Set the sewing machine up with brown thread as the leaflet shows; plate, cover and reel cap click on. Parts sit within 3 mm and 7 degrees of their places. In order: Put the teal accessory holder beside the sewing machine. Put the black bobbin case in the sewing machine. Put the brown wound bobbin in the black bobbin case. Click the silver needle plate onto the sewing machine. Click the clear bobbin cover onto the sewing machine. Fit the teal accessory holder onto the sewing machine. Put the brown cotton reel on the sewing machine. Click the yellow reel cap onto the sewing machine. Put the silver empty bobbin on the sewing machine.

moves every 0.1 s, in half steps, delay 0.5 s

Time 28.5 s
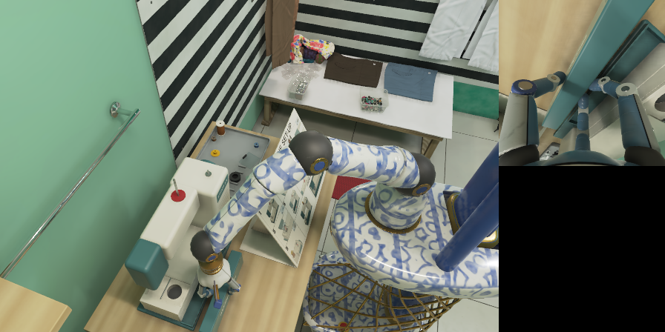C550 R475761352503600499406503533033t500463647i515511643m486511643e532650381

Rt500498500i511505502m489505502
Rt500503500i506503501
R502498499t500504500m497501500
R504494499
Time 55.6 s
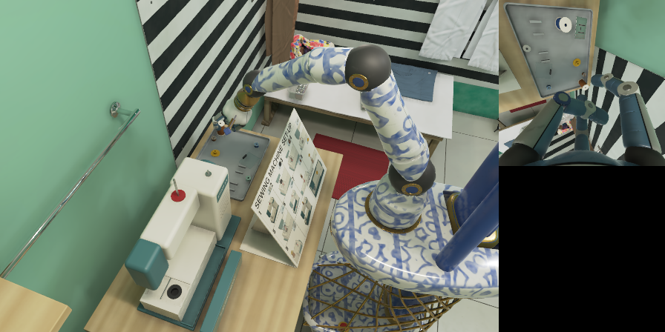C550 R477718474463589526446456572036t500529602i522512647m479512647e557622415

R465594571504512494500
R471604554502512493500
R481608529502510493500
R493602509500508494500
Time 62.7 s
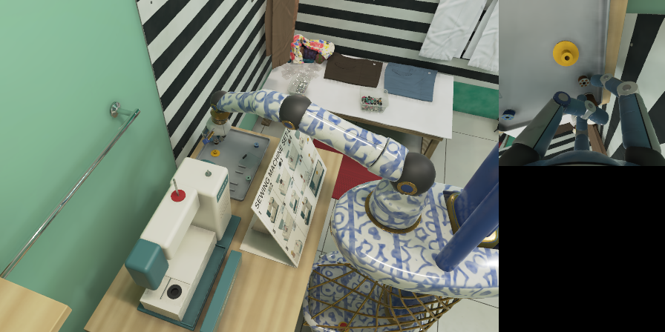C550 R466766504485596524449471581036t500529602i521512647m479512647e532674440

R500510500
R500510500
R500510500
R500512500
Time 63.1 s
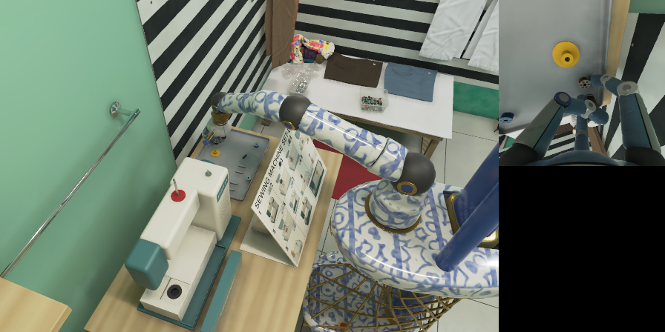C550 R466768505484596525450471581036t500529602i521512647m479512647e532675440

R500512500
R500500500
hold
Rm500500499
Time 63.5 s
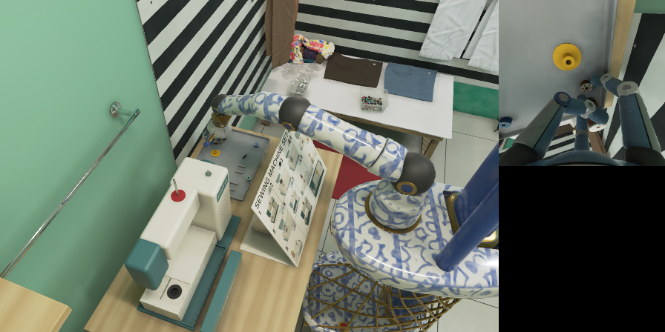C550 R466770504484596525450470581036t500528602i521512647m479512647e532677440

R502500499
hold
hold
R502496499
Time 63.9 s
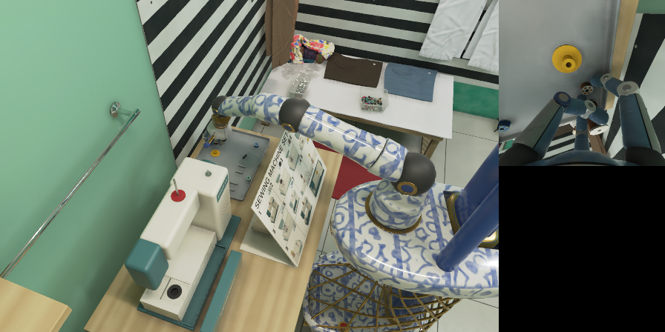C550 R466771505484595525450470581036t500529602i521512647m479512647e532677440

R500494500
R500494500
hold
hold
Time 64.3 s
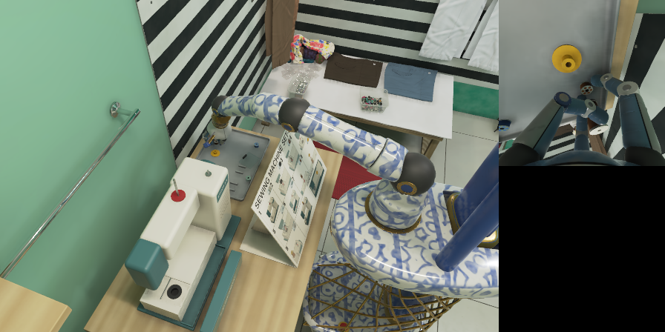C550 R466771505484596525450470581036t500529602i521512647m479512646e532677440

hold
R499500496
R498500494
hold
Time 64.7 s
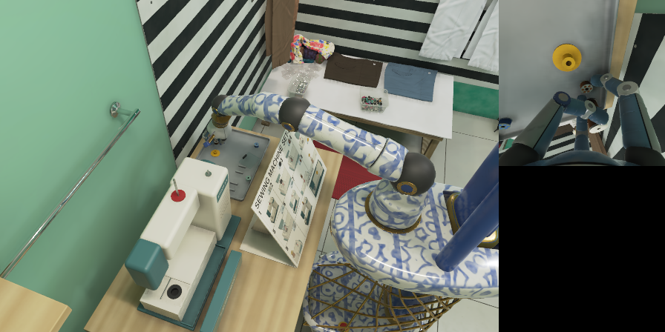C550 R466770505484596525450470581036t500529602i521512647m479512646e532676440

hold
hold
hold
Ri497499501m503499501
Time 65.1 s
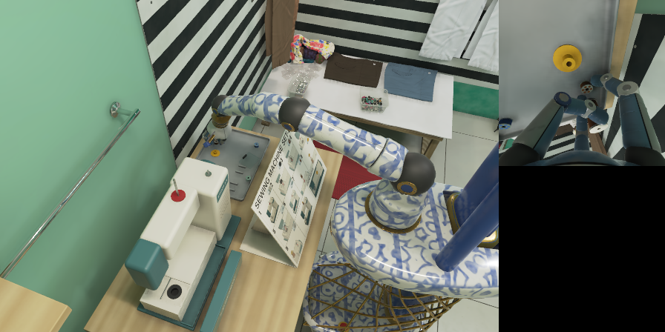C550 R466770504484596525450470581036t500529602i521512647m479512646e531676440

hold
hold
Ri496498499m502498500
Ri496497499m502498500
Ri496497499m503498500
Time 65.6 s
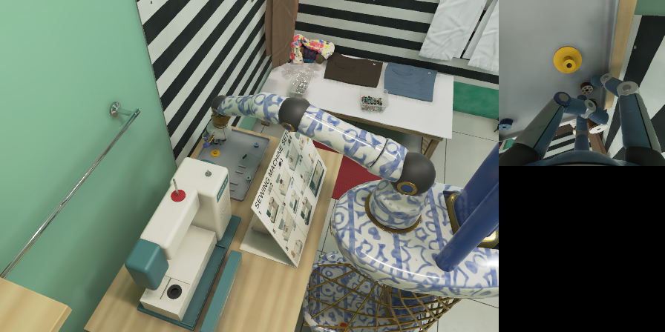C550 R466770504484596525450470581036t500528602i521512647m479512646e531676440

Ri497498499
Ri496498499m503499500
Ri495498499m503499500
Ri495499499
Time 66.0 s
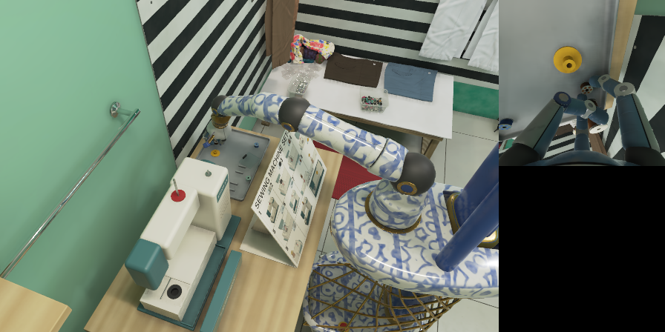C550 R466770504484596525450470581031t500529602i517510648m482511647e531676440

Ri494499498m504499499
Ri493500497m506498498
hold
R500494500
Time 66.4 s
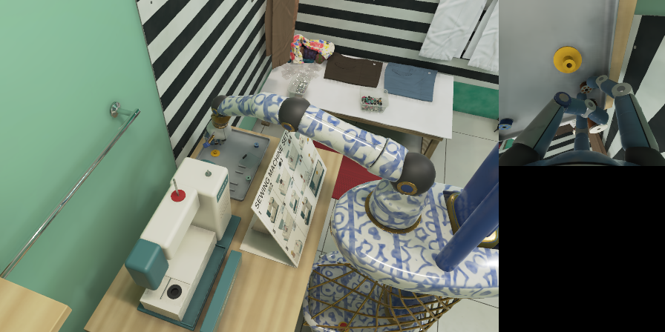C550 R466770504484596525450470581028t500528602i515508647m483510648e531676440

R500486500
R502468499501498502500
R502450499502496506500
R501418497505496509500
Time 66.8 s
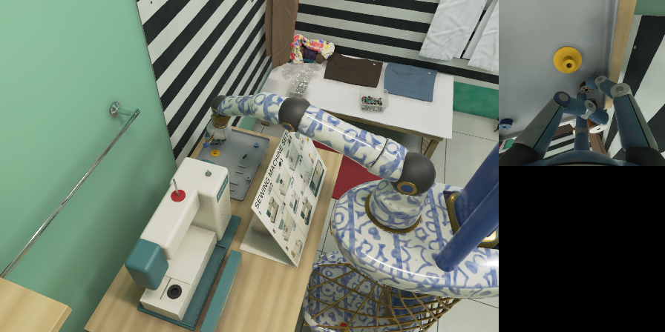C550 R466770504484596525450470581027t500529602i514507647m483509648e531676440

R504392494506494511500
R513384473504492511500
R524390450502490510500
R532404428501488508500
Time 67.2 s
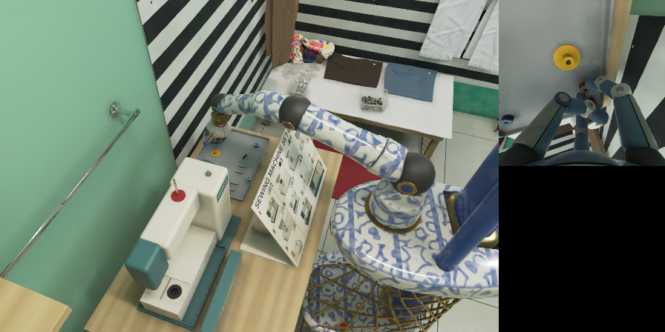C550 R466765504483595525449470581027t500529602i513507646m482509648e532670439

R540416414500488506500
R546428408498488505500
R548434401496488506500
R549442398497488503500
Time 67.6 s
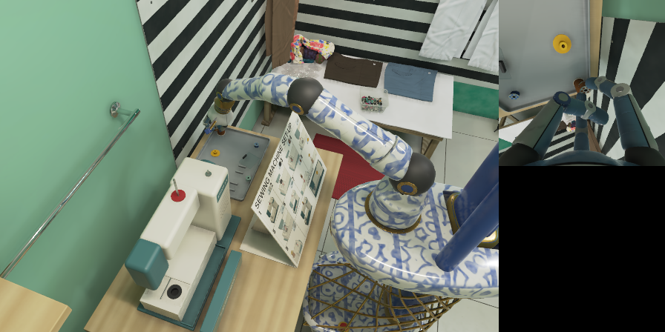C550 R468744500473592528448462577027t500529602i513507646m482509648e540647432

R547446394497488503500
R544450391494488502500
R539452389494488502500
R532458387495488504500
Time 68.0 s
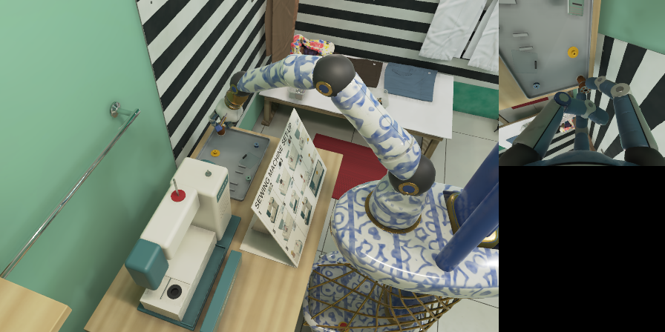C550 R476727482466590526444458571027t500529602i513507646m482509648e554626421

R526462383495486504500
R518466380493486505500
R509470379493486505500
R502476377493486505500
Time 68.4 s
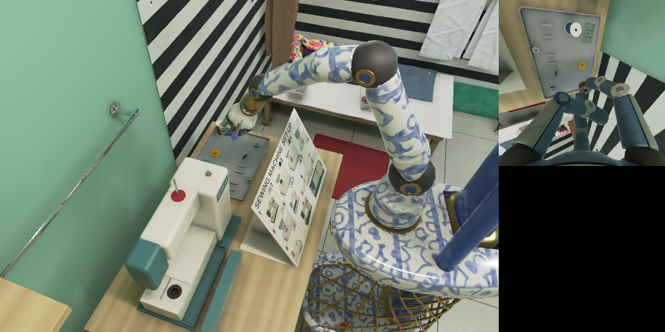C550 R486715460460589521439457567026t500528602i513507646m482509648e570614410

R495480375493486505500
R485486377492486507500
R478492376492486507500
R473498378492486507500
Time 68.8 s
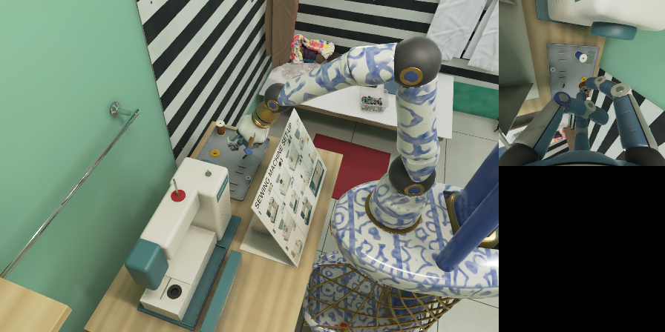C550 R491707435454588514435456562027t500529602i513507646m482509648e585608402

R469504379494486507500
R467512380495486504500
R463522381497486503500
R459536387499488503500
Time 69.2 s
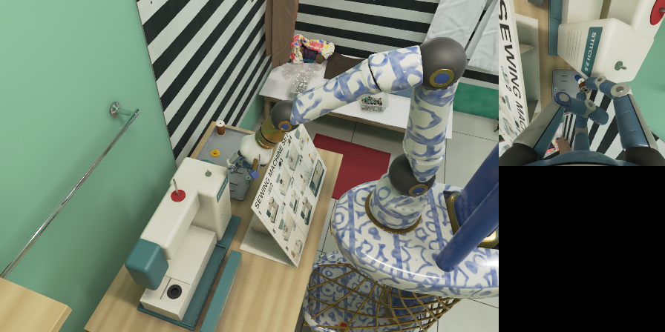C550 R489704408449586505431456557027t500528602i513507646m482509648e589607399

R457548392500488500500
R455562404505490496500
R453576415509492495500
R449588427512492493500
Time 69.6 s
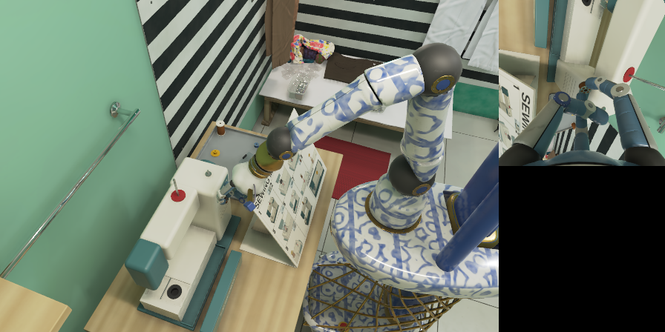C550 R483705383446584497427455552027t500529602i513507646m482509648e582609393

R446596437514494491500
R440598448515494490500
R436596456517494489500
R431588475517496489500
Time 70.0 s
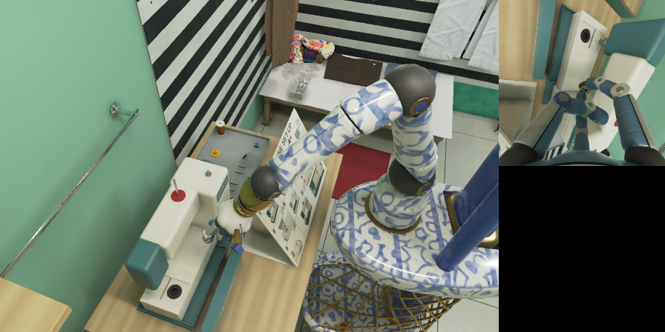C550 R474716360448585495422456545027t500529602i513507646m482509648e567617381

R431576492517496489500
R446554504512496491500
R464532505507498495500
R481514505
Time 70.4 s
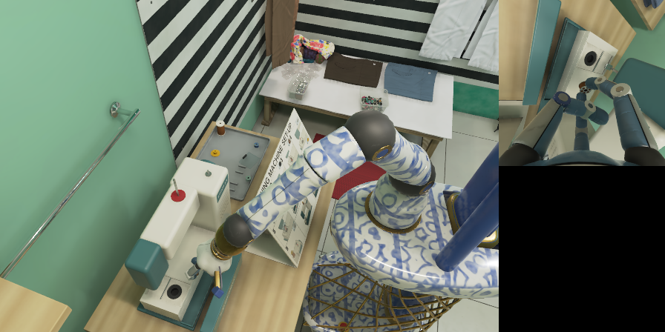C550 R462736347455589502417458537027t500528602i513507646m482509648e549635367

hold
hold
hold
R500500500502500499500
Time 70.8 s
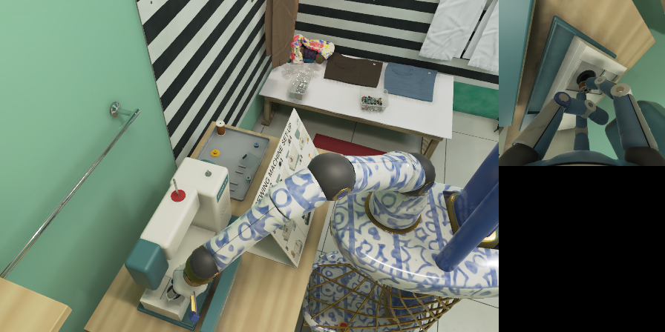C550 R450750345463592511413461530027t500529602i513507646m482509648e537652364

R499504498512504498500
R499508498519508495500
R499510496518506495500
R500508500
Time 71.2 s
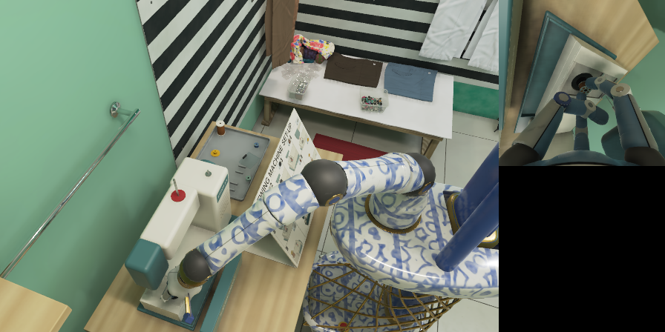C550 R448752346462592512413461530026t500528602i513507646m482509648e537653364

R500506500
R502506499
R502506499
R500506500
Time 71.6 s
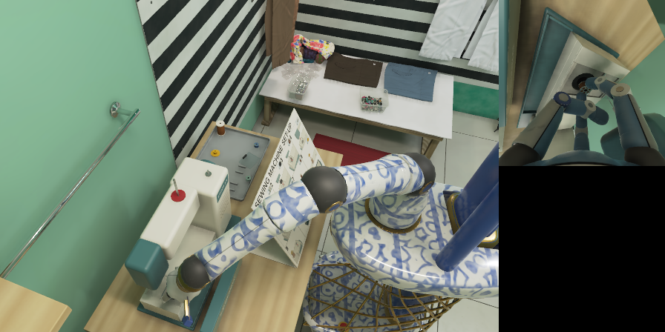C550 R448753345465592521413460530027t500529602i513507646m482509648e536659359

R500506500
R500500500i497500499m506498498
Rm507498497
hold
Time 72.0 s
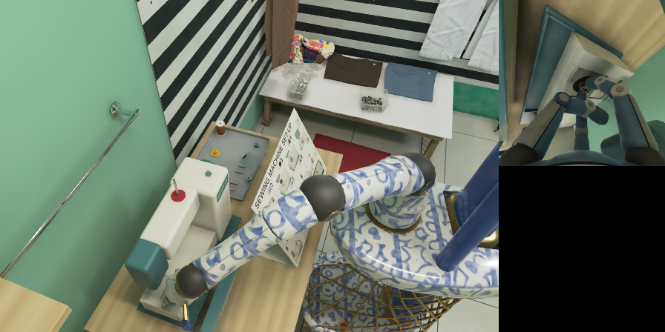C550 R448754345466591523413460529027t500528602i513507646m482509648e536660359

Rm507499498
Ri496500499m506499498
hold
hold
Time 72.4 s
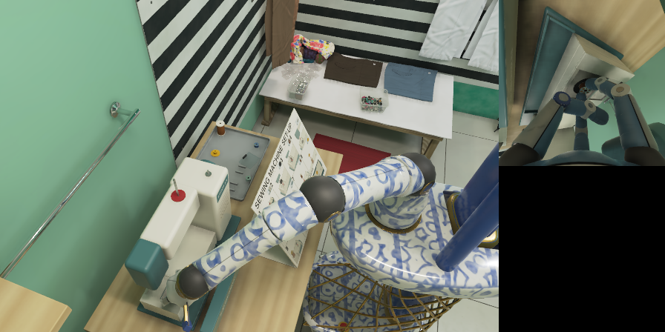C550 R448755345466591523413460529027t500529602i513508646m482509648e536660359

R498500501497500493500
R496498500492502479500
R494498502491502478500
hold
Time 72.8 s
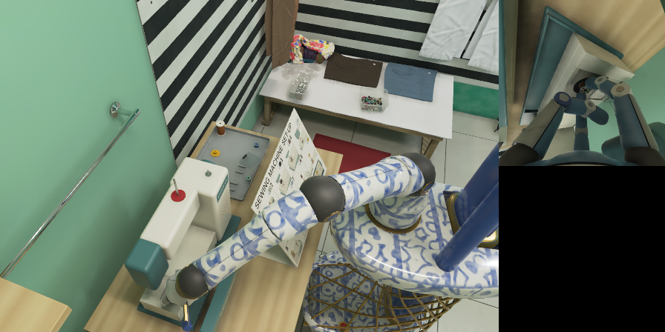C550 R448755345466591523413460529027t500529602i513508646m482509648e536660359

R502500499499500496500
hold
hold
R499500503
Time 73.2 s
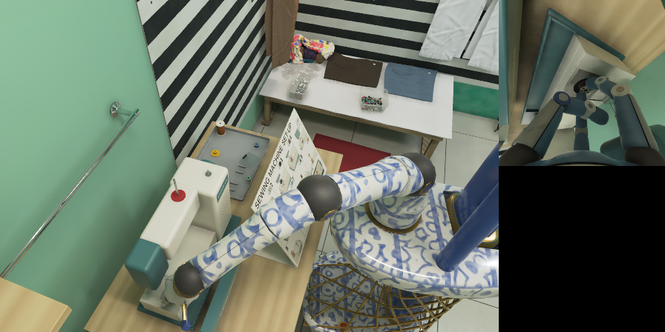C550 R448754345474594520410469531027t500528602i514508646m482509648e532664363

hold
hold
R498500501
hold
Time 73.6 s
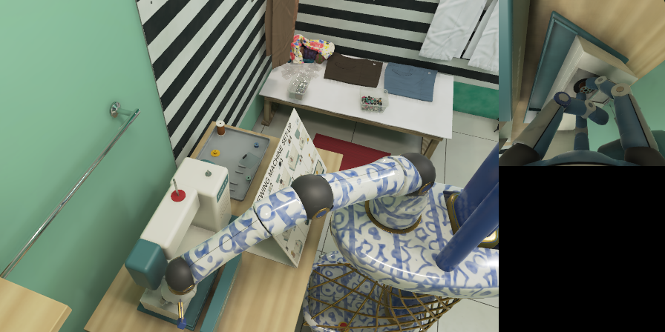C550 R448754345477595519409472531027t500529602i513508646m482509648e532664363

hold
Ri503501500m497502500
hold
hold
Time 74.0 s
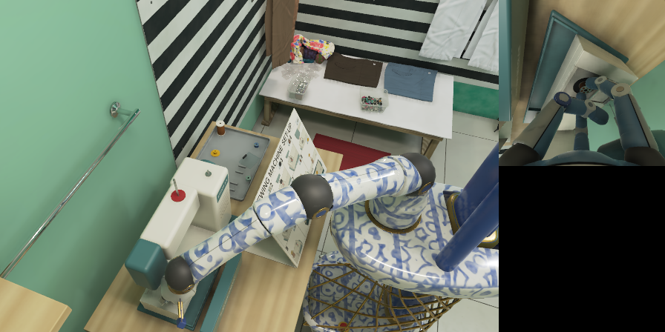C550 R448754346477595519409472531027t500528602i514508646m482509648e532665363

Ri502502500m497501500
Rm499501500
Ri502502500
Ri503501499
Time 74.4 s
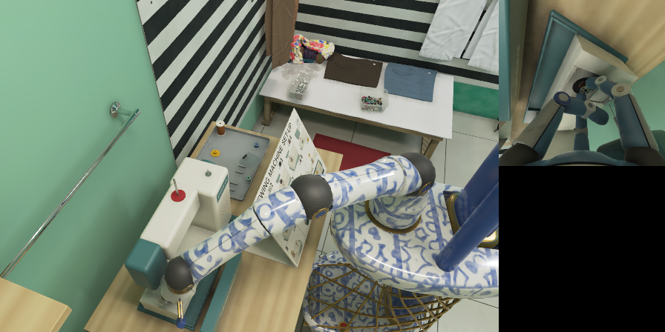C550 R447754346477595519409472531029t500529602i515508646m480510648e531665363

hold
Ri504501500m500499500
Ri505502501
Ri506502502
Ri506502502
R500498500i507502502
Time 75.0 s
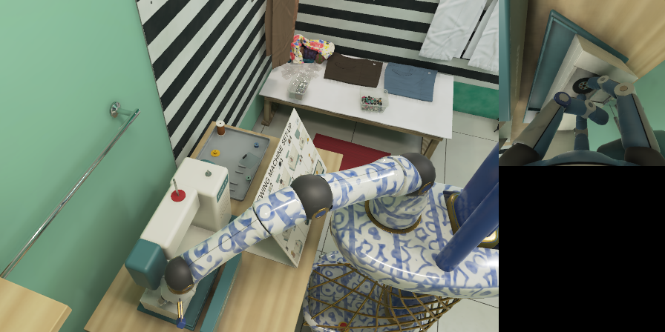C550 R447754346477595519409472531032t500529602i517510645m479511648e531665363

R502492499
R504484499
R516474498495498504500m500501500
R533464498491496510500i498500500m500501499
R558444506486496514500i497500500m500502499
R574426519482494515500
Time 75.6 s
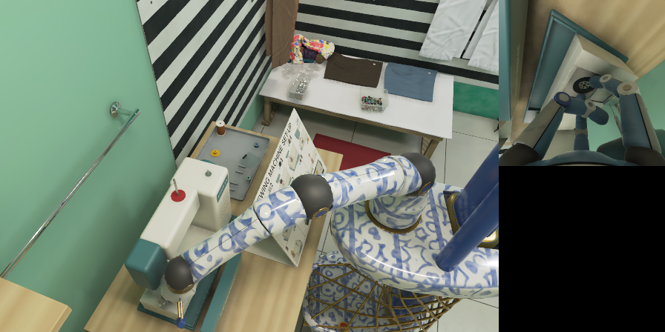C550 R448754346477595519409472531035t500529602i520512645m479510648e532664363

R576412537482494515500
R567408554488496513500
R556410564491496510500
R552412570492496507500
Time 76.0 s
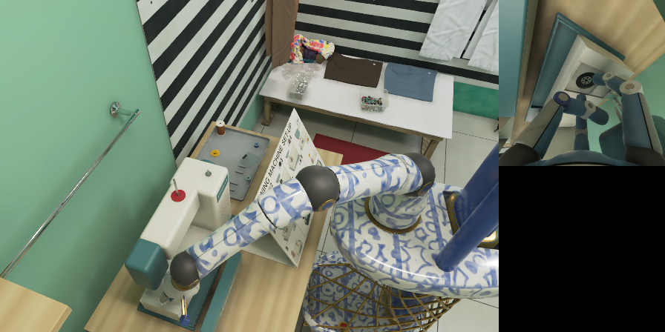C550 R452748345472595514410469531037t500528602i524513647m479511648e539649365

R548412576493496505500
R547416578495496504500
R545424585497496503500
R544430594499498503500
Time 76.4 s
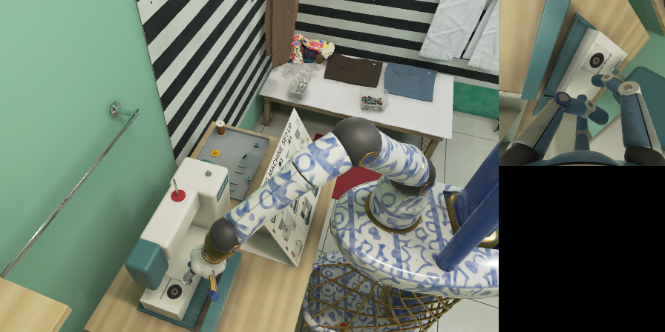C550 R467730353460592503413462531036t500529602i522513647m479512647e556624376

R541442602503498501500
R539452607504498500500
R534466611506498498500
R531476616509498495500
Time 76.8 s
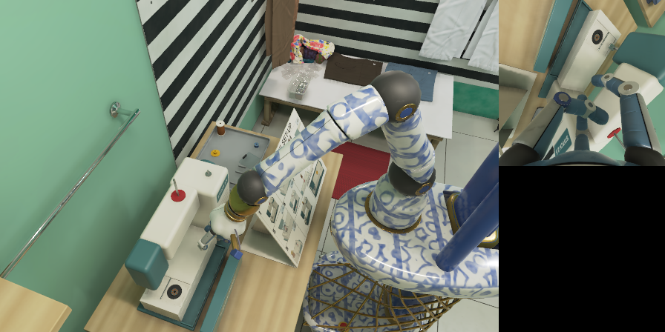C550 R477712369455589497414458530036t500528602i522513647m479512647e574612390

R526488619512500493500
R522498620514500492500
R512510622514500492500
R501522621514500491500
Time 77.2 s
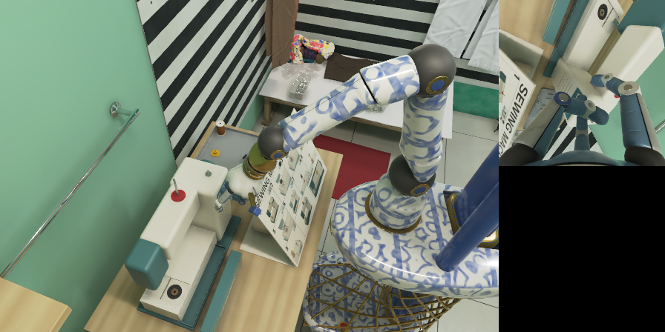C550 R486701391453588498415455528036t500529602i522513647m479512647e588608398

R482534616512500491500
R466544607510498492500
R448554595507498491500
R436562584505498492500
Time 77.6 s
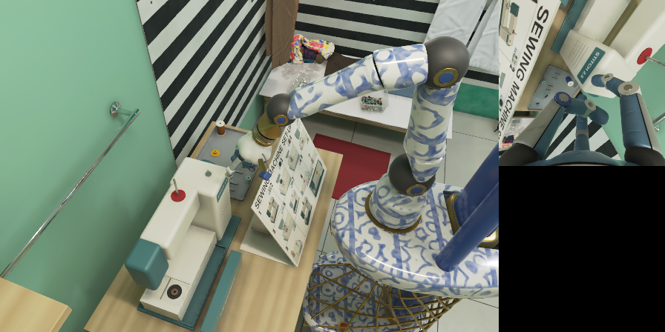C550 R491699415457590505413457523036t500528602i522513647m479512647e589607401

R424568570503498492500
R418572559502498493500
R415576552500498494500
R415582547498496494500
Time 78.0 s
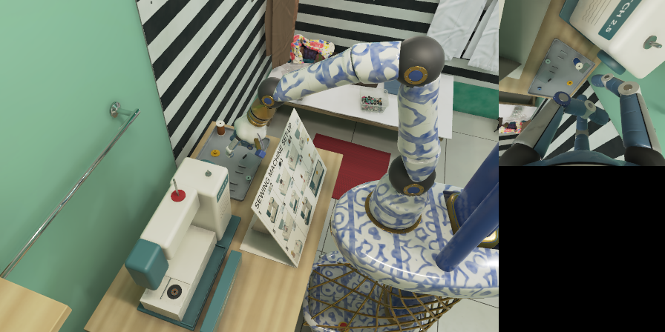C550 R487707439463592511410461519036t500529602i522513647m479512647e574612407

R420588543497496493500
R429594538496498491500
R442606528496498489500
R458612520493498488500
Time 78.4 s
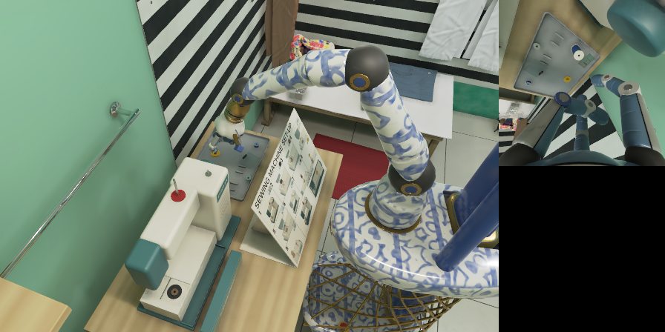C550 R471721454469594512407468517036t500529602i522513647m479512647e552626416

R478610509492498486500
R490602502492498486500
R497576499494498489500
R499548498497498493500
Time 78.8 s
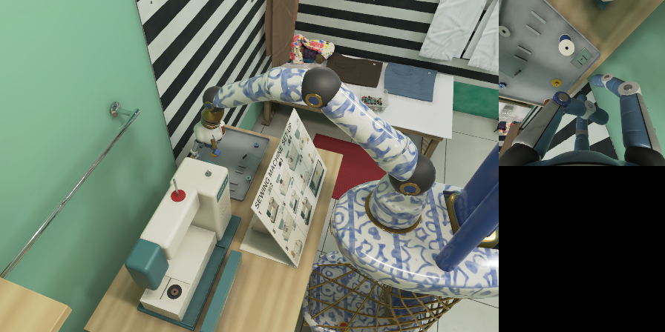C550 R456740463477597508404476516036t500529602i522513647m479512647e535649425

R499522498
R499508498500500500500
hold
hold
